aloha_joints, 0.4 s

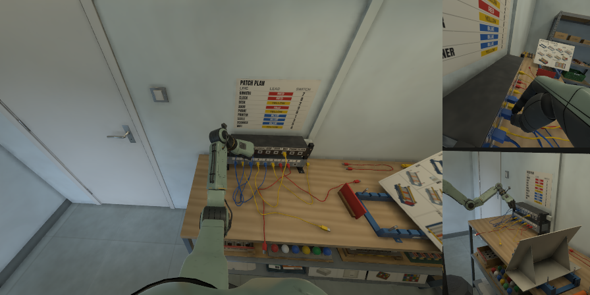R joints 45 39 82 -42 -98 87, 471 -588 170, 23 -34 -91, -76 -65 5, 0, tips 16 48 148, 21 68 152, 8 52 87, -14 49 77. Torso joints 644. Base. Head -43 41. Camera 85 -50 782, 56 -51 -66, -68 -74 0
[0.783, 0.684, 1.430, -0.730, -1.702, 1.526, 0.00, 0.016, 0.048, 0.148, 0.021, 0.068, 0.152, 0.008, 0.052, 0.087, -0.014, 0.049, 0.077, 0.644, 0.000, 0.000, 0.000, -0.744, 0.722]

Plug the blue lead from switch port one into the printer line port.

[0.787, 0.681, 1.424, -0.714, -1.665, 1.527, 0.01, 0.020, 0.054, 0.146, 0.023, 0.055, 0.148, 0.008, 0.052, 0.086, -0.014, 0.049, 0.076, 0.644, 0.000, 0.000, 0.000, -0.742, 0.722]
